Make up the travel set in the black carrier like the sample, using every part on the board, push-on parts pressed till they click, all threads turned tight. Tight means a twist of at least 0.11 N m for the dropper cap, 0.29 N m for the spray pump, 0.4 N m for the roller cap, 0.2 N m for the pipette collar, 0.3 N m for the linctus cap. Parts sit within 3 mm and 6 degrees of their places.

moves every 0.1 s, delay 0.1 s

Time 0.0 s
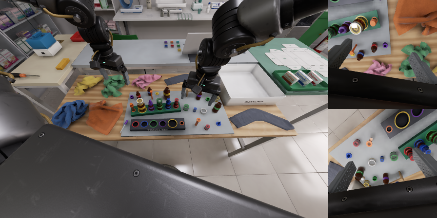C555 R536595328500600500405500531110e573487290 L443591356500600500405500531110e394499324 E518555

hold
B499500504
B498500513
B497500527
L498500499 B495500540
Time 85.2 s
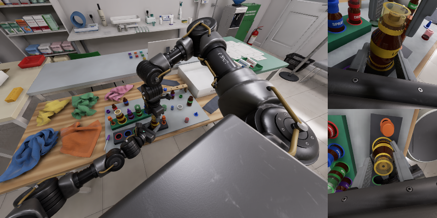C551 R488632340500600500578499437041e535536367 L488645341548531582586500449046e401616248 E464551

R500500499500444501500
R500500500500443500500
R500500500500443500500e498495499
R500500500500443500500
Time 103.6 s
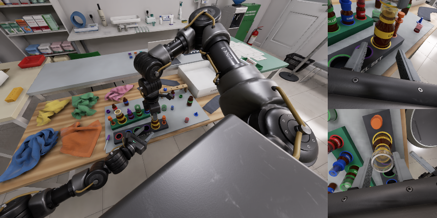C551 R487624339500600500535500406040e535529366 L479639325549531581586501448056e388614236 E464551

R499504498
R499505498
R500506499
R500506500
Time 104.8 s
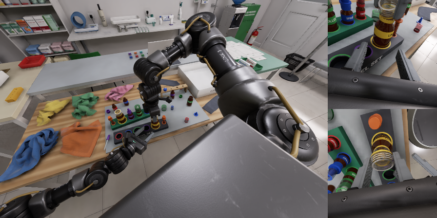C551 R486628339500600501535501406040e533533366 L479639325549531581586501448056e388614237 E464551

R502516500
R500501501499500500500
hold
hold
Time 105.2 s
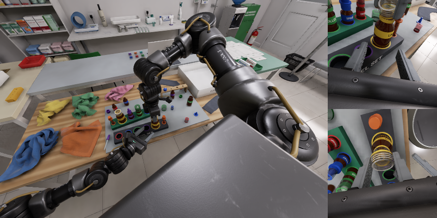C551 R486628339500600501535501406040e533533366 L479639325549531581586501448056e388614236 E464551

R501501499
hold
hold
hold
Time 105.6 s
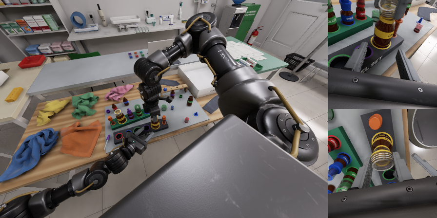C551 R486628339500600501535501406040e533533366 L479639325549531581586501448056e388614237 E464551

R501497499499500500500
R501493499
R501490500
R500490500
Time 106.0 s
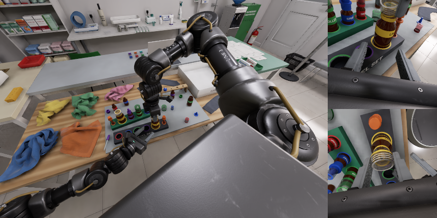C551 R487626339500600500535500406040e535531366 L479639325549531581586501448056e388614236 E464551

hold
hold
R500499500
hold
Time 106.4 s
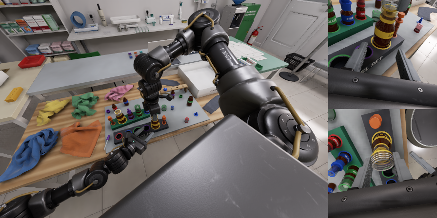C551 R487624339500600500535500406040e535530366 L479639325549531581586501448056e388614236 E464551

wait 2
R500502500
R500504500
R501506499
R501508499499500499500
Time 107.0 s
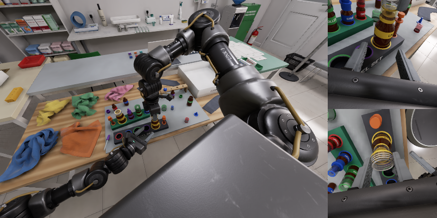C551 R486624339499600500535501406040e535531366 L479639325549531581586501448056e388614237 E464551

R502510499
R502513500
R500508500
R500506500
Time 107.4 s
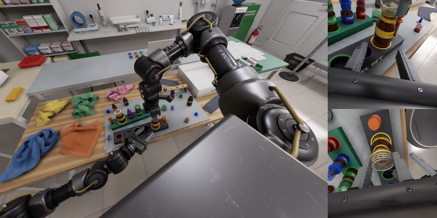C551 R487628338500600499535499406040e534533366 L479639325549531581586501448056e388614236 E464551

R501507499
R502509500
R502512499
R502514499
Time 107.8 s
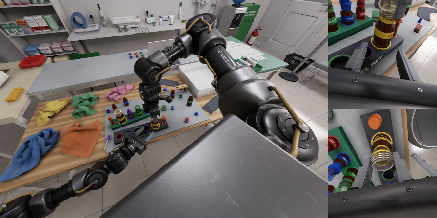C551 R486628339500600501535501406040e533534367 L479639325549531581586501448056e388614237 E464551

R502516499
R500501501500500500500
hold
hold
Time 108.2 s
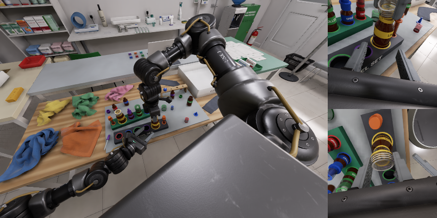C551 R486628339500600502535502406040e533534367 L479639325549531581586501448056e388614237 E464551

hold
R500501500
hold
hold
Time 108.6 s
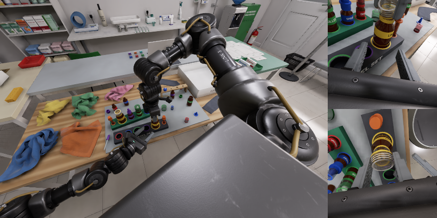C551 R486628339500600502535501406040e533534366 L479639325549531581586501448056e388614237 E464551

R500502500
hold
R501502500
hold
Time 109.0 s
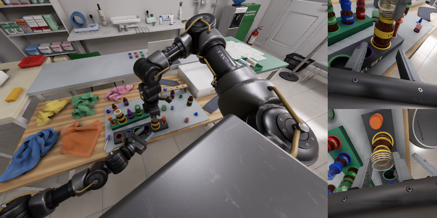C551 R486628339500600502535502406040e533534366 L479639325549531581586501448056e388614237 E464551

hold
R499502500
hold
hold
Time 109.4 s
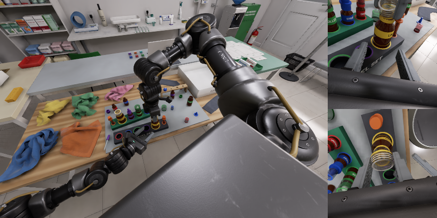C551 R486628339500600502535502406040e533534366 L478639325549531581586501448056e388614237 E464551

R499503501
R500502502499500500500
hold
R501502501
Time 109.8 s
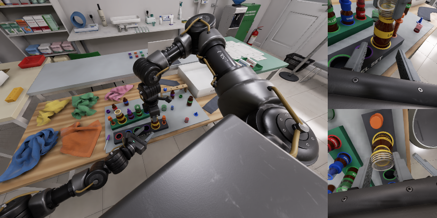C551 R486628340500600501535501406040e533534367 L479639325549531581586501448056e388614237 E464551

R502502500
hold
R502502500
R502502499
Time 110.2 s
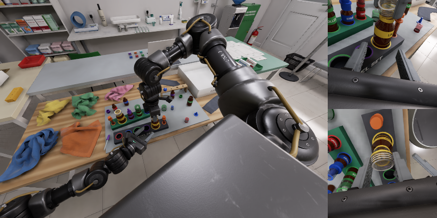C551 R486628339500600501535501406040e534534367 L479639325549531581586501448056e388614237 E464551

hold
R501503498
hold
R500502499
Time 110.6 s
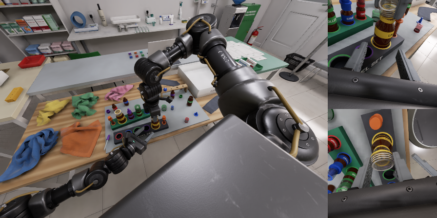C551 R486628339500600501535501406040e534534367 L479639325549531581586501448056e388614237 E464551

R500502499
R499502498
R498502498
R498502500
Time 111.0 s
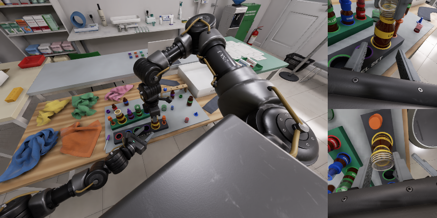C551 R486628339500600501535501406040e533534366 L479639325549531581586501448056e388614236 E464551

R498502500
R498502500
R498502501
R498502502
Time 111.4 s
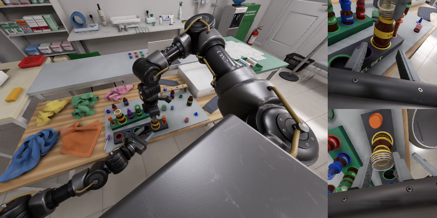C551 R485628339501600501535501406040e532534366 L478639325549531581586501448056e388614236 E464551

R499502502
R500502502
R501502502
R501502502
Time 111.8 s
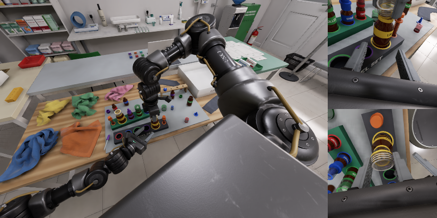C551 R486628340500600501535500406040e533534366 L479639325549531581586501448056e388614237 E464551

R502502502
hold
R502502502
R503502501
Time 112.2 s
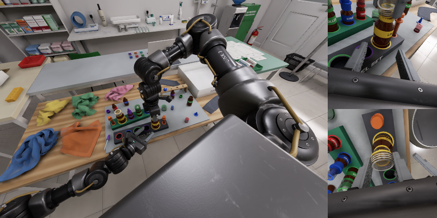C551 R486628340500600501535501406040e534534367 L479639325549531581586501448056e388614237 E464551

hold
R503502500
R503502499
R503503499
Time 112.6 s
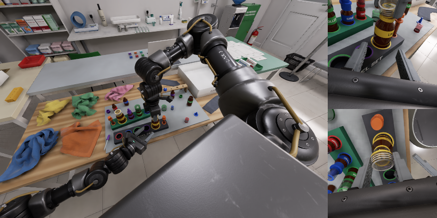C551 R487628340499600501535501406040e535534367 L479639325549531581586501448056e388614237 E464551

R502502499
R502502498
hold
R502503498
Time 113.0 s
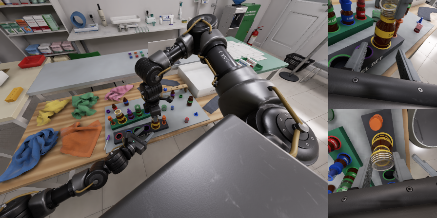C551 R487628339499600501535501406040e535534367 L479639325549531581586501448056e388614236 E464551

R501502498
R500502498
R500503498
R500502498
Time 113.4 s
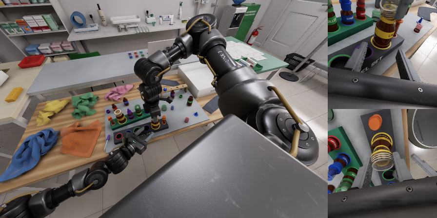C551 R487628339500600501535501406040e534534366 L479639325549531581586501448056e388614236 E464551

R499502498
R498502499
R498502499
R497502499
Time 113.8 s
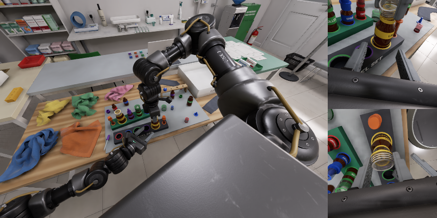C551 R486628338500600501535501406040e533534366 L479639325549531581586501448056e388614236 E464551

R497502500
hold
hold
R498502501
R498502502
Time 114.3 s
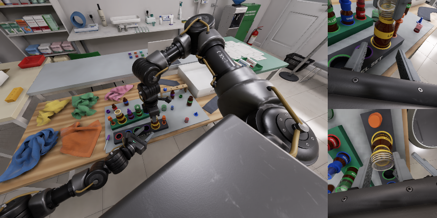C551 R485628339501600501535501406040e532534366 L479639325549531581586501448056e388614236 E464551

hold
R499502502
R500502502
R500502502
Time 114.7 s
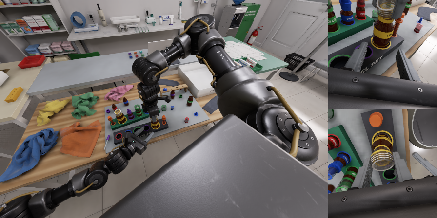C551 R485628339501600501535501406040e532534366 L479639325549531581586501448056e388614237 E464551

R500501502
R500502503
hold
R501502502
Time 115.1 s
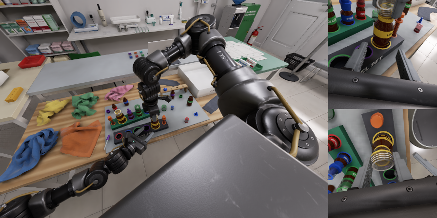C551 R486628340501600500535500406040e533534367 L479639325549531581586501448056e388614237 E464551

R502502501
R502502502
R502502502
R503502501
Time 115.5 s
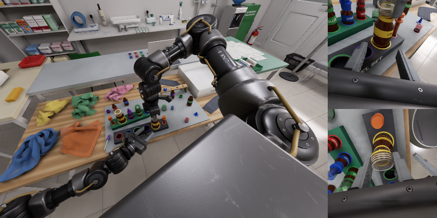C551 R486628340500600500535500406040e535534367 L479639325549531581586501448056e388614237 E464551

R503502500
R503502500
R503502499
hold
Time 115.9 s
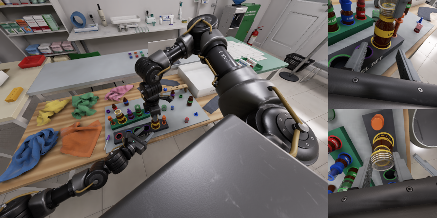C551 R487628340499600501535501406040e535534367 L479639325549531581586501448056e388614237 E464551

R502502499
R502502498
hold
R502502498
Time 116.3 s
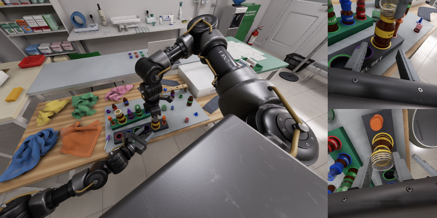C551 R487628339499600501535501406040e535534367 L479639325549531581586501448056e388614236 E464551

R501503499
R501502498
hold
R500502498
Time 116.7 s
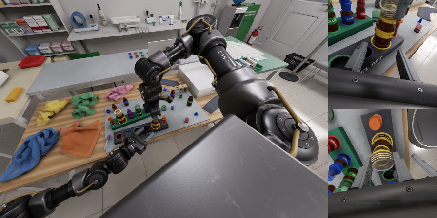C551 R487628339500600501535501406040e534534367 L479639325549531581586501448056e388614236 E464551

hold
R499503499
R499502499
R498502499
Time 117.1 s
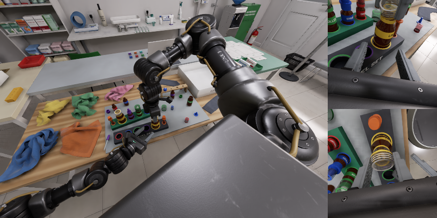C551 R486628339500600501535501406040e533534366 L479639325549531581586501448056e388614236 E464551

R498502500
R498502500
R498502501
hold
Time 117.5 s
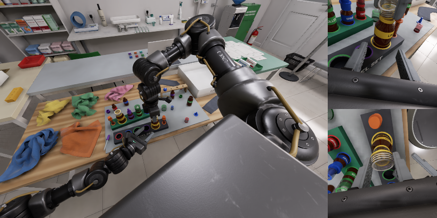C551 R486628339501600501535501406040e533534366 L479639325549531581586501448056e388614236 E464551

R500502501
R500502502
R501502501
R500501500500501500500
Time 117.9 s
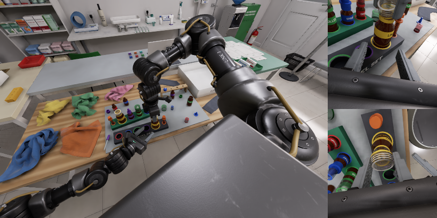C551 R486628339500600501535501406040e533534366 L479639325549531581586501448056e388614237 E464551

R500502500500502500500
R500502500500501500500
R501502501500498500500
R501501501500496500500
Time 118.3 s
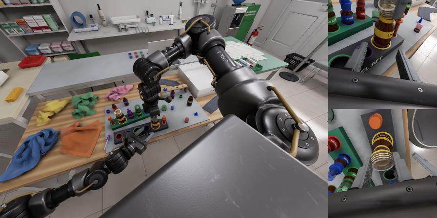C551 R486628339501600501534501406040e533534367 L479639325549531581586501448056e388614237 E464551

R500502500500498500500
R500502500500502500500
R500502500500504500500
hold
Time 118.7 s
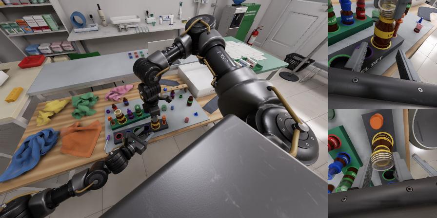C551 R486628339500600502535501406040e533534367 L479639325549531581586501448056e388614237 E464551

R500502500499499500500
R500502501499496500500
hold
R500502500500501500500
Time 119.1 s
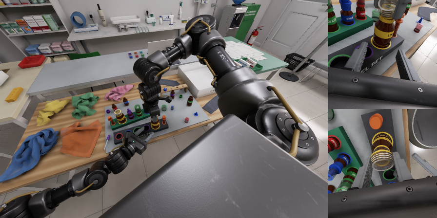C551 R486628339500600501536501407040e533535367 L479639325549531581586501448056e388614237 E464551

R499502500500504500500
hold
R500502501500500500500
R500502501500497500500
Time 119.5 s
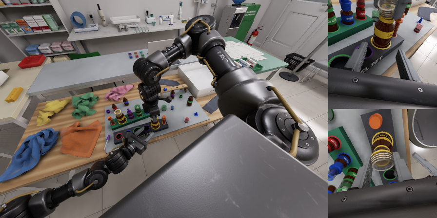C551 R486628339500600501533501406040e533535367 L479639325549531581586501448056e388614237 E464551

R501502502500497500500
R501502501500499500500
R501502501500503500500
hold
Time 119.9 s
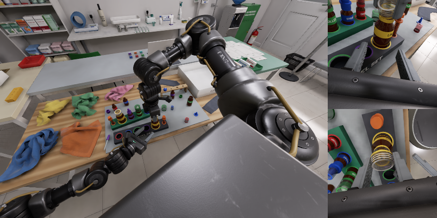C551 R486628339500600501536501407040e534535367 L479639325549531581586501448056e388614237 E464551

R501501501
R502502501500498500500
R502502500500496500500
R501502499500498499500
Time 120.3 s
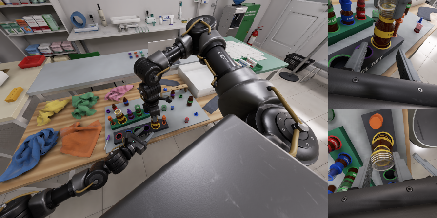C551 R486628339500600501535501406040e534535367 L479639325549531581586501448056e388614237 E464551

R501502500499502499500
R500502500499504499500
R500502499
R500502499500499500500
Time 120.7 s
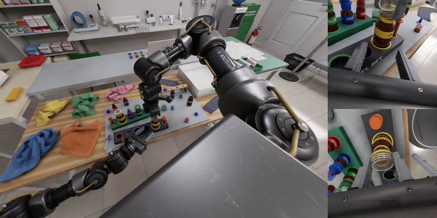C551 R486628339500600501533501406040e533535367 L479639325549531581586501448056e388614237 E464551

R499502500500496500500
hold
R499502500500501500500
R499502500499504500500
